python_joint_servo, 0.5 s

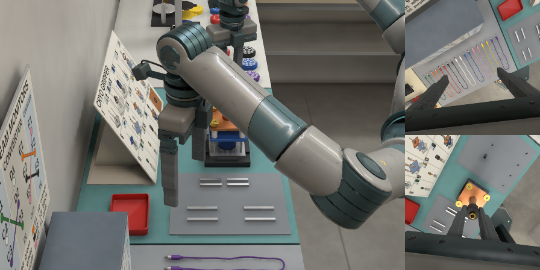R joints 126 22 -115 100 -59 77 112, 569 -80 1034, 1 -1 -100, -71 -71 0, 30. L joints 162 64 -134 87 -65 116 -163, 451 560 1212, 0 0 -100, 0 -100 0, 128. Torso joints 609. Base. Camera 105 1450 1979, 27 -77 -58, -94 -34 1
right.servo_j([2.200, 0.387, -2.000, 1.743, -1.025, 1.344, 1.950])
right.gripper.move(0.030)
left.servo_j([2.831, 1.122, -2.335, 1.511, -1.127, 2.017, -2.850])
left.gripper.move(0.128)
torso.move(0.609)
base.move(0.000, 0.000, 0.000)

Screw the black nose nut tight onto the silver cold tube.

right.servo_j([2.281, 0.338, -2.144, 1.743, -0.932, 1.238, 2.649])
right.gripper.move(0.019)
left.servo_j([2.829, 1.120, -2.335, 1.509, -1.127, 2.016, -2.851])
